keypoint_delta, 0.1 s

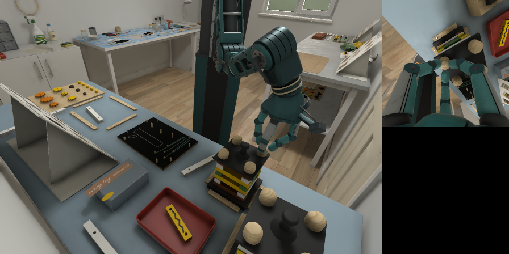R 208 336 395, -13 99 -2, -98 -12 14, 18, tips 0 -18 153, 14 8 152, -16 9 153. Base. Camera 501, 2 58 81, 100 -3 0

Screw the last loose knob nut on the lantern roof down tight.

R498505499498500511507501491t500502500i500500500m501499500 B500500500
